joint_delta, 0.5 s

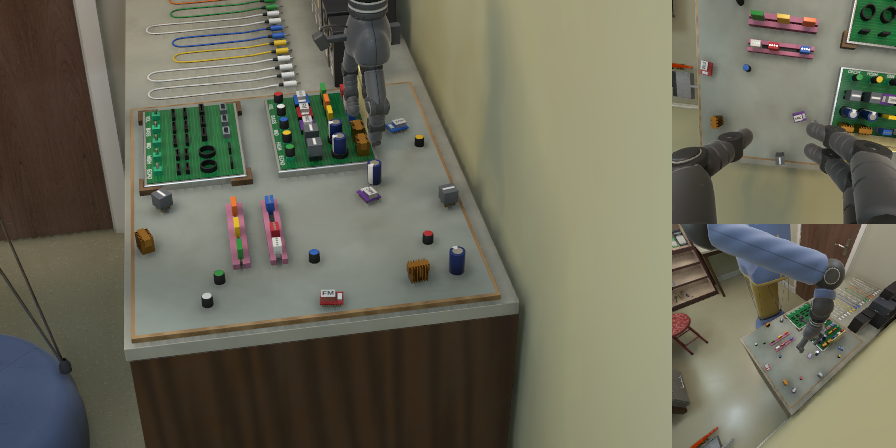R joints 117 23 -122 78 -76 28 41, 908 -179 202, -1 -1 -100, -20 98 0, 68, tips 0 -52 177, 15 38 178, -15 38 178. Torso joints 607. Base. Camera 878 -1715 1112, -1 81 -59, 100 0 -3

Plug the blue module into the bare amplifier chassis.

R500409472445543546499466t500523500i500486500m500486500 T501 B500500500
